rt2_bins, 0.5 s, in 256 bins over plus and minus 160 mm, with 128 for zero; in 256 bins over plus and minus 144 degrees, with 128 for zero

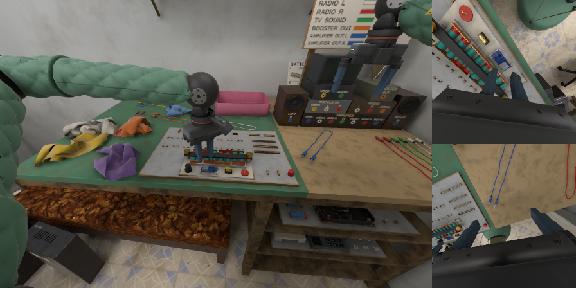R 728 -305 1087, 0 0 -100, 0 -100 0, 110. L 534 138 904, 0 0 -100, -74 67 0, 28. Base. Camera 147 18 1232, 80 17 -57, 21 -98 0

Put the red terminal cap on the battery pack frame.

0 128 127 128 128 128 128 0 141 35 128 128 128 174 190 128 128 128
